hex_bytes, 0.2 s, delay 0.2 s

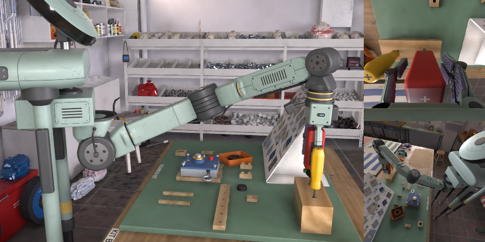R 344 334 1001, -2 100 4, 16 -3 99, 75. Base. Camera 502, 0 23 97, 100 1 0

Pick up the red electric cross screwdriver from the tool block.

800800800800800800B85800800800
